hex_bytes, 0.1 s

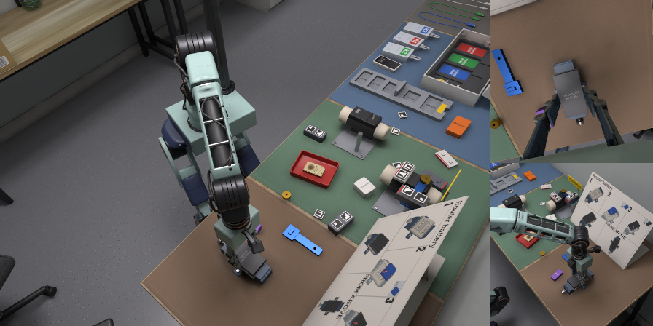R -81 895 413, 1 100 -1, -65 0 -76, 54. Base. Camera 954, -7 78 62, 100 9 0

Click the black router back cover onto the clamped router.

80080080080080080076F800800800
